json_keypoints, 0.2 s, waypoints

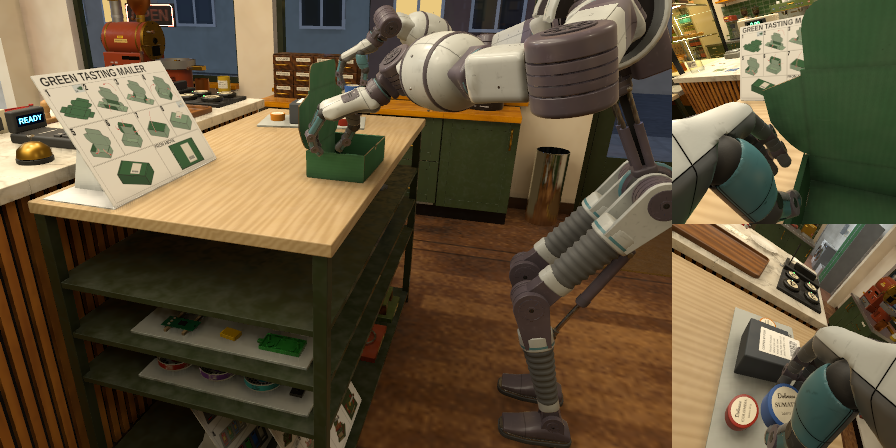R 760 -358 1008, 2 -1 -100, 98 -20 2, 50, tips 22 21 153, 30 92 155, 5 92 155. L 635 320 952, 29 -27 -92, -84 -53 -11, 33, tips 25 -33 152, 30 -87 154, 5 -86 155. Base. Camera 288 1448 1240, 26 -89 -39, -96 -28 1
{"right": {"points": [758.4, -357.2, 1128.1, 726.0, -351.1, 1007.4, 794.9, -364.9, 1008.7], "thumb": [21.7, 21.5, 153.0], "index": [29.9, 92.1, 154.7], "middle": [5.4, 92.3, 154.7]}, "left": {"points": [600.0, 352.1, 1062.2, 612.3, 305.4, 949.2, 656.8, 333.7, 954.8], "thumb": [24.6, -33.2, 152.1], "index": [30.2, -86.9, 154.3], "middle": [5.5, -86.5, 154.9]}, "base": [0.0, 0.0, 0.000]}

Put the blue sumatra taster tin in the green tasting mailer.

{"right": {"points": [735.7, -304.8, 1126.8, 709.2, -301.1, 1006.6, 764.1, -308.7, 1007.0], "thumb": [22.5, 36.0, 151.1], "index": [29.7, 82.9, 153.3], "middle": [5.6, 87.1, 153.6]}, "left": {"points": [603.1, 351.5, 1046.3, 613.8, 304.5, 932.5, 663.3, 336.2, 939.4], "thumb": [19.2, -26.7, 154.0], "index": [30.2, -87.1, 154.3], "middle": [5.5, -87.0, 155.1]}, "base": [0.2, 0.0, -0.001]}
